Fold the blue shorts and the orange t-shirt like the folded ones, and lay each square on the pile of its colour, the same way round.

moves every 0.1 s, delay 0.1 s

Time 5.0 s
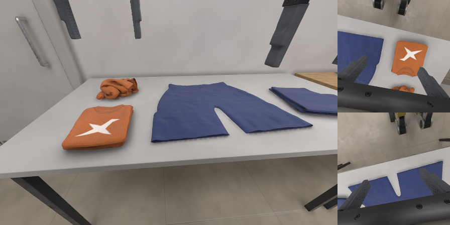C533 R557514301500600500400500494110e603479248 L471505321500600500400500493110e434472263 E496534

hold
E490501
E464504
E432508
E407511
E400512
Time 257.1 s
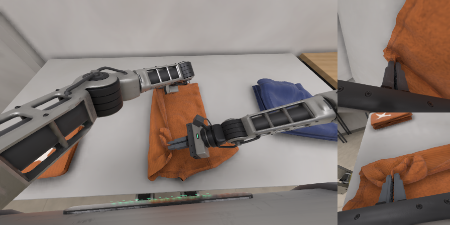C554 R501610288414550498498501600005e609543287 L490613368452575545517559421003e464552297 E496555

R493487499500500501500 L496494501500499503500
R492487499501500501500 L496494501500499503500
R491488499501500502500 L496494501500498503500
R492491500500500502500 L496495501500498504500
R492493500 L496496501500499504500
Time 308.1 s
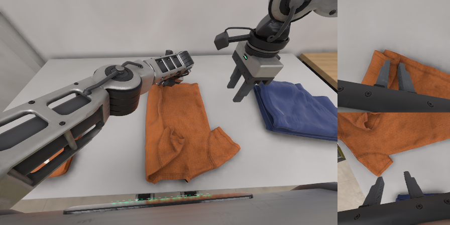C554 R550569313499600499498501600045e612500278 L492612371457583537590538520018e476546295 E496555

R501501500500502499500 L502500500500501498500
R502502499500503500500 L503500501500502496500e486501506
R504503497500504501500 L504500501500503494500
R504504496499506500500 L504498501500504492500
R504505496499507500500e505507498 L504497500500504491500
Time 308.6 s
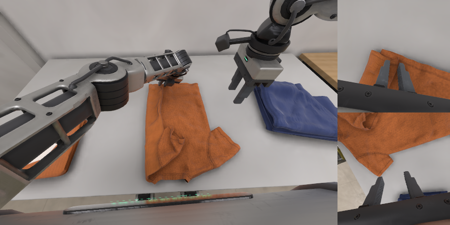C554 R551570312499600499503501600045e613500277 L493612372465585538594532516018e469546297 E496555

R505506496499508500500 L503495499498504489500
R507507495499509500497 L501491499497505488504
R506508495499510500500e507511496 L497482498496505487500
R505509495499510500500e507514497 L496475497495505487504
R506509496498509500500 L494472496494504488500
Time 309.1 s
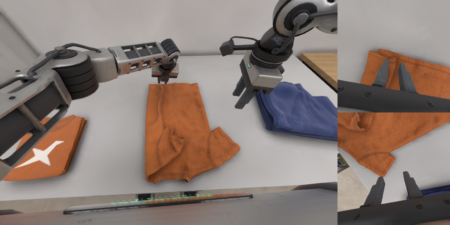C554 R555574309499600497522503597042e617506275 L493604371490593535600508506024e447541302 E496555

R506509496498509500500 L492474493494502490503
R506510495499510500500 L489476489495499492500
R505511495499509501497 L486479485496496494500
R505511496499509501500 L482479480496494495500
R505511496499510500500e505513497 L479480476496494496504
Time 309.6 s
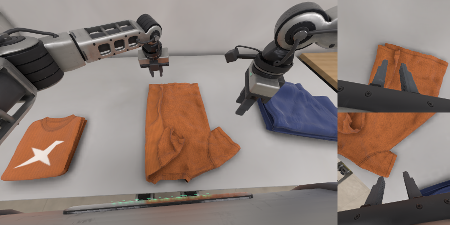C554 R558580307497600495539506592039e619510273 L486591364504596527599494509027e430535302 E496555

R504511496499510500500 L476481473496495496500
R504511496499509500500 L474482471496495495500
R504511496499509500500 L473485468496494495500
R504512496499509500500 L472488467496494495505
R504513496499509500500 L471492467496495496500
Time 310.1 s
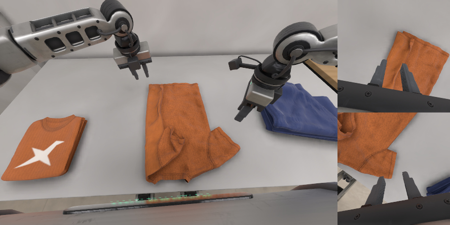C554 R560586305496600493555508583039e621515271 L472582347510597522597486520036e408533293 E496555

R503513496499509501497 L471495466495494496500
R503513496499509501500 L471498466495492496500
R504514496499509500500 L470500467496491497500
R504515497500509500500e504514495 L469502465496490497500
R503516497500509501500e506515493 L468502464496490497503
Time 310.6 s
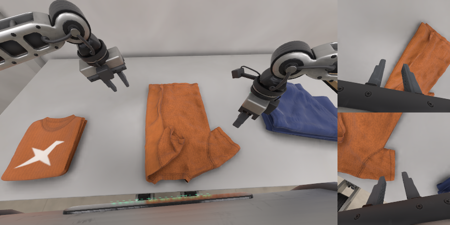C554 R562594302494600493569510572036e623520268 L455580328514598517592481535036e389533277 E496555

R503517496500509501500 L466501462496490498500
R503517497500509500500 L465501461497490498500
R502516498499509500500 L467502462497491497500
R502514498499508501500 L470502466497492498500
R502512498500506501500 L475502472497493498500
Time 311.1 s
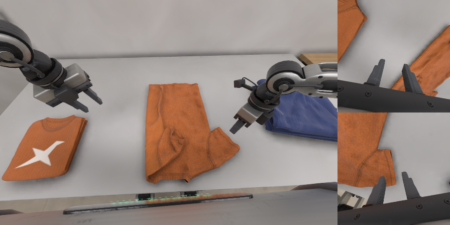C554 R563603301491599493579511560036e624524267 L439581310516598514583479551039e377532257 E496555

R501510498500505500500 L480502478497495499500
R501506499500503500500 L486502485498497499500
R500504500500502500500 L492501491499498499500
R500502500 L497500496
L499500499
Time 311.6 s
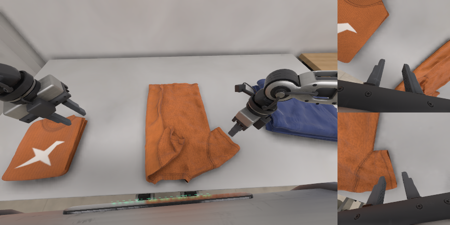C554 R564607300491599493583512554036e624526267 L430582300517598513579479558039e372530240 E496555

hold
hold
R498502499500500500497
R496504498
R494507497
R493509497500499501500
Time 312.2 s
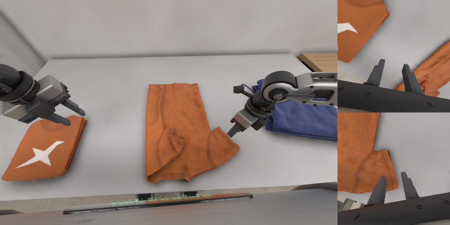C554 R562608300491599493583512554033e624526268 L430582300517598512579479558039e372530240 E496555

R495510498
R497510499
R498511499
R500511500e498508501
R501509500e500509499
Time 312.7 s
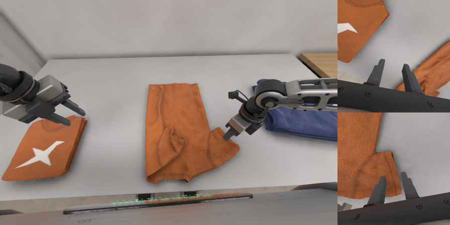C554 R560614299490599493583512555033e622528271 L430582300517598512579479558039e372530240 E496555

R500506500e501505499
R500503501e500502500
hold
hold
hold
hold
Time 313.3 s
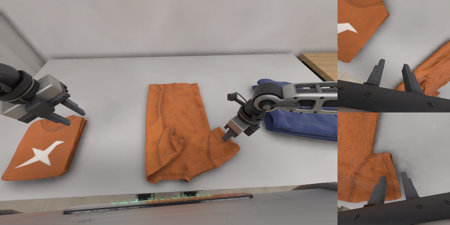C554 R560616299490599493583512555033e622530271 L430582300517598512579479558039e372530240 E496555

R500501500
R500502500
R500502500
R500502500
R500503500
R500503500
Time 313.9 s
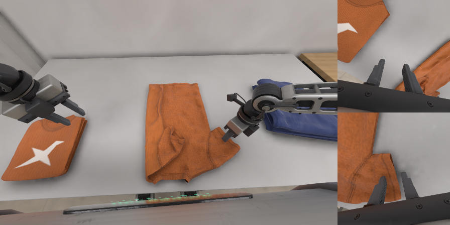C554 R560617299490599493583512555033e622530271 L430582300517598512579479558039e372530240 E496555

R500502500
R500502500
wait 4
R500500500
R500502500
R500503500
hold
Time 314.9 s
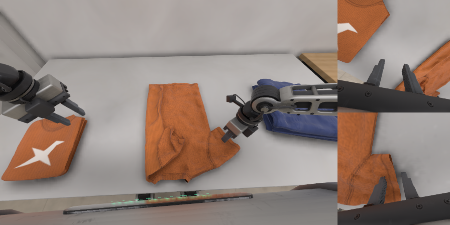C554 R560618299490599493583512555033e622531272 L430582300517598512579479558039e372530241 E496555

R500503500
hold
R500503500500500500496
R499502499
R498502499499500501495
R498502498
R499502499500500501495
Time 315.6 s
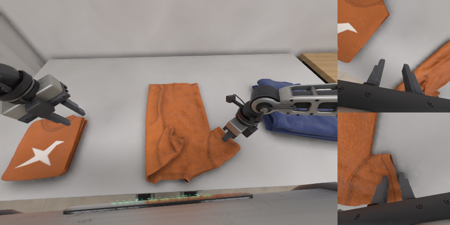C554 R560618299490599493583512555024e622531272 L430582300517598512579479558039e372530240 E496555

R498502498
R498502498500500500494
hold
R498501499499500501496
hold
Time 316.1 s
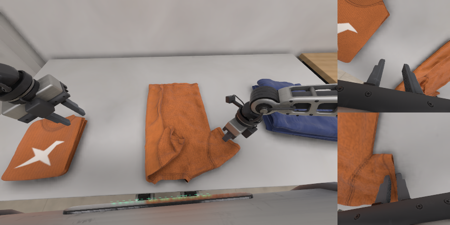C554 R560619299490599494583512555009e622531272 L430582300517598512579479558039e372530240 E496555

R498501499500500500497
hold
R499502498
hold
R499502499
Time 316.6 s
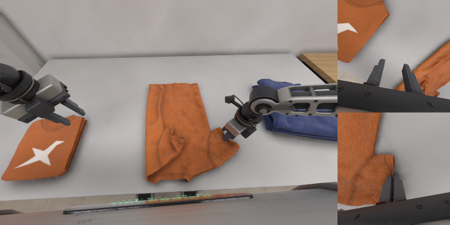C554 R559618298490599494583512555004e622531273 L430582300517598512579479558039e372530240 E496555

hold
R500502499
hold
hold
R500501499
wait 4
R500499500
R500498500499501501500
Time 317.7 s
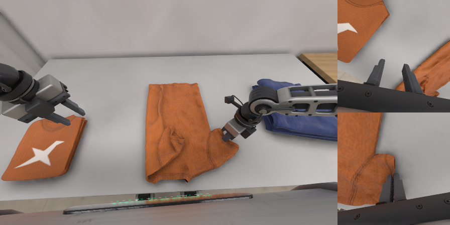C554 R559618298490599493583512555004e621531273 L430581300517598512579479558039e372530240 E496555

R499495499499502502500
R498491499498502503495
R496487499498503504500
R494484500497504504500
R491481500497504505500
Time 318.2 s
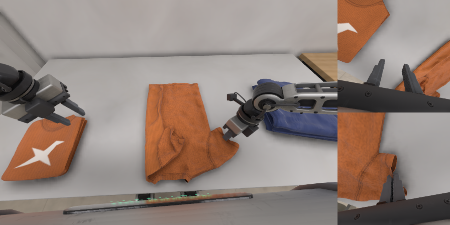C554 R557614298485599491584517551002e623530270 L430581300517598512579479558039e372530240 E496555

R489479500497504506500
R488478500497506505500
R486478499498507503500
R483478499499507501500
R480479500500507499500
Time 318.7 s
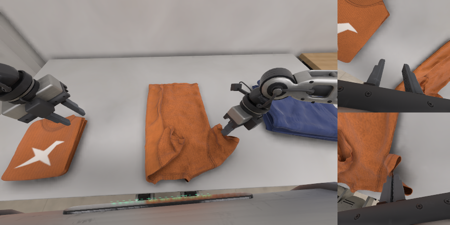C554 R551603298476596489587527542002e624528269 L430581300517598512579479558039e372530240 E496555

R479481499500508498500
R479483499501508498500e488490518
R480487499501507498500e487488519
R481491500501507497500e484491521
R482493500501507495500
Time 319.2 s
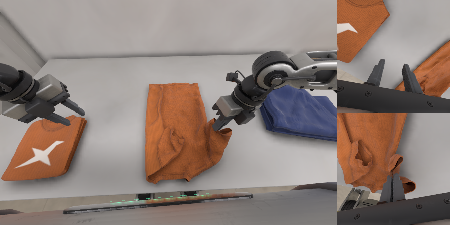C554 R539592297478597493593523528002e617522280 L430581300517598512579479558039e372530240 E496555

R482493500501506493500
R483494500502506493500
R483496500502507493500
R483497499501507494500
R484498500501506493500
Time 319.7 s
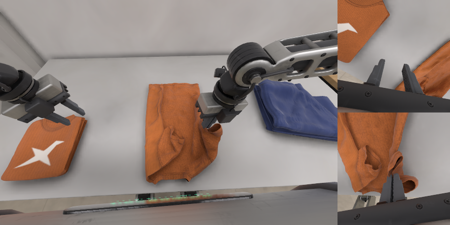C554 R530589297489599498598511518002e606518291 L430581300517598512579479558039e372530240 E496555

R484500500501505492500
R483502499501505492500
R483503499501505492500
R483504499501504492500
R483505500500504492500
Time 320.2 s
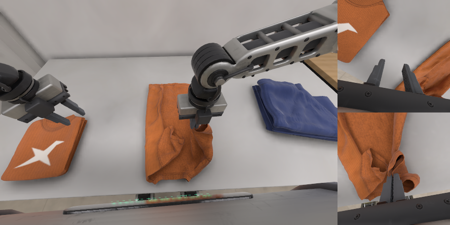C554 R520590297505600500600495507002e584515304 L430581300517598512579479558039e372530240 E496555

R484506500500504492500
R485507499500504492500
R485508499501505492500
R485509500501505492500
R486509500500504492500
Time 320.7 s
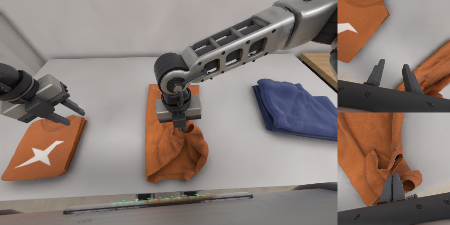C554 R512593297519598499598481499002e569516309 L430581300517598512579479558039e372530240 E496555

R487510500500504492500
R488512499500504492500
R489512499499503493500
R491511500499503494500
R493509500500503495500
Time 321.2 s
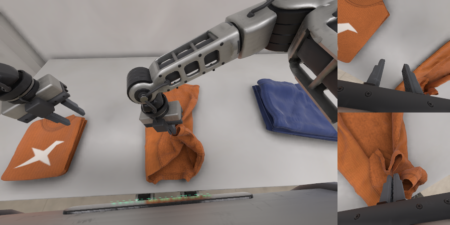C554 R504600296535594496593465492002e550522310 L430581300517598512579479558039e372530240 E496555

R495507500500502496500
R497505500
R498503500500500499500
R499502500
hold
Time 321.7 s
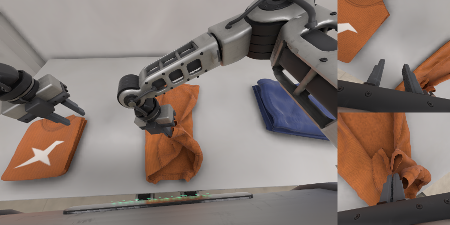C554 R502603296540592495591460490002e546524310 L430581300517598512579479558039e372530240 E496555

hold
hold
R500500500502502499500
R499500500504503499500
R498501500506505499500
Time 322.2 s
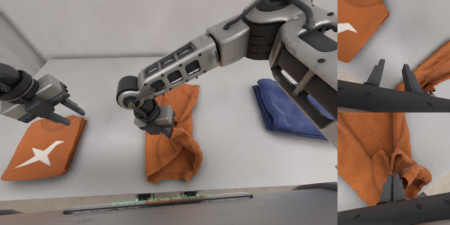C554 R502603296540591496591460487002e545524310 L430581300517598512579479558039e372530240 E496555

R498502499509507498500
R498503499511508498500
R497502499511509498500
R497502499511509498500
R497503499511508498500
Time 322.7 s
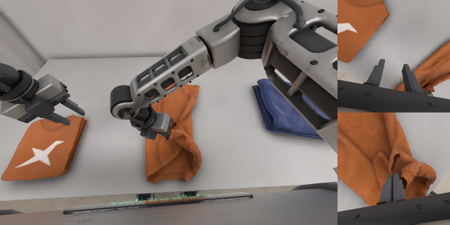C554 R501604296544589508585461465002e538522308 L430581300517598512579479558039e372530240 E496555

R497503500510508498500
R497502500511509498500
R498502499511509498500e483496494
R498502499511508498500
R497502499510508498500
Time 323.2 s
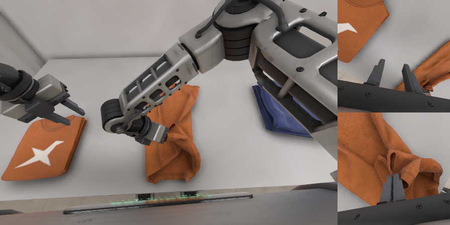C554 R499606296550585519576467444002e530521306 L430581300517598512579479558039e372530240 E496555

R497502499509508498500e491510497
R498502499507506498500
R499501500505503499500e496511499
R499500500
hold
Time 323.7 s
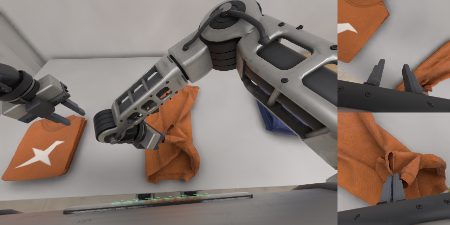C554 R498607295554581524570473434002e527526305 L430582300517598513579479558039e372530240 E496555

hold
hold
R499503500
R499506500
R498507500
R498507500
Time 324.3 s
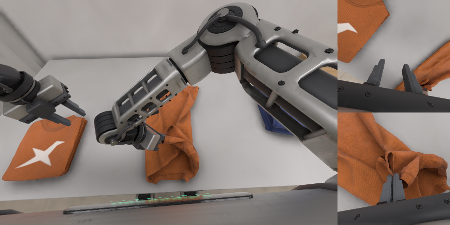C554 R498608295554581524570473434002e526527304 L430582300517598512579479558039e372530240 E496555

R499504500500501500500
R500501500
hold
hold
R500500500500500500512
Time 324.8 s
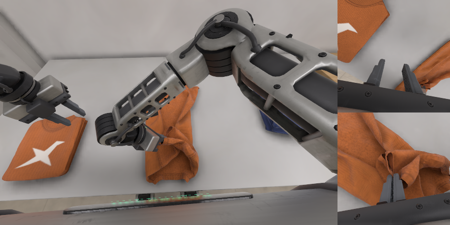C554 R497610295554581523570473434002e526529304 L430582300517598512579479558039e372530240 E496555

hold
hold
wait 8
R500500499
R500500498499499500500
R499500495498498501500
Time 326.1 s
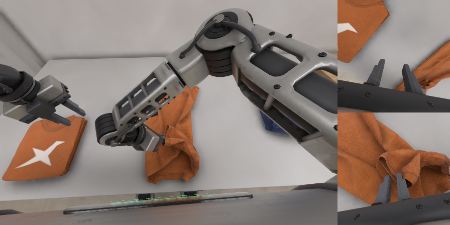C554 R497610295554581523570472434014e526529304 L430582300517598512579479558039e372530240 E496555

R498499494498498502500
R498499492497497502500
R497498490495496502500
R496497489494496503500
R495496489494496504500
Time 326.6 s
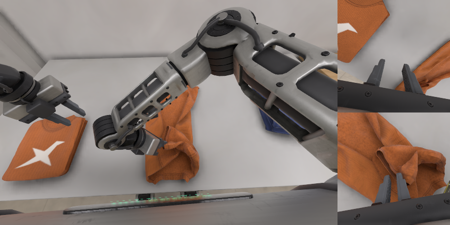C554 R496609290549585520575471441014e527528305 L430582300517598512579479558039e372530240 E496555

R493495489494494504500
R492494491495493504500
R491491492495491506500
R491487492495490507500
R493482494496490507500
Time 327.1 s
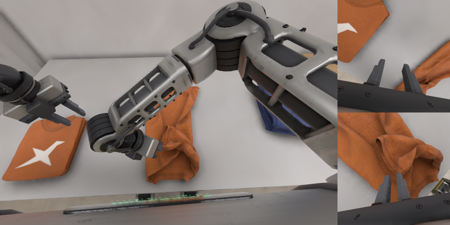C554 R491604285537591518586474456014e530525306 L430582300517598512579479558039e372530240 E496555

R495478498497490507503
R499471503496491508500
R503465507496491509503
R507465511496490509500
R508469513496491508500
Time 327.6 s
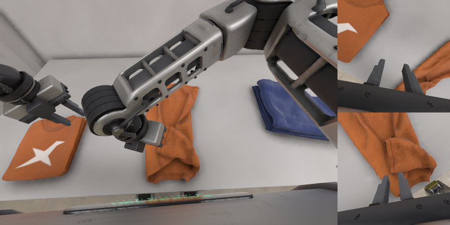C554 R491590286520596517595485473020e540518308 L430582300517598512579479558039e372530240 E496555

R511476516497493506500
R515483520499495504504
R520487524500496503500
R524489527499496502503
R528491531499496502500
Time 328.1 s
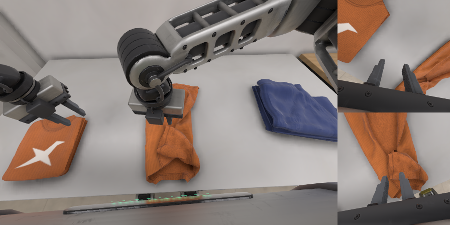C554 R500579297509598516599494485027e561512309 L430582300517598512579479558039e372530240 E496555

R530492534499497503500
R531493534500497503500
R531495534500496503503
R529497534500496503500
R527499534500496503500
